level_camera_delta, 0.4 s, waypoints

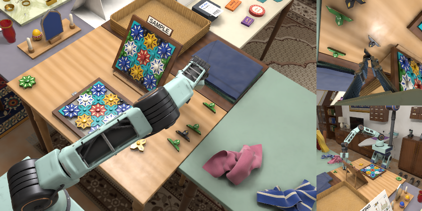R 202 1053 868, -2 92 38, -100 1 -8, 12. Base. Camera 1142, 8 80 60, 100 -9 0

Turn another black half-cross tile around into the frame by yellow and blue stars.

R451498443500559501495 B500500500
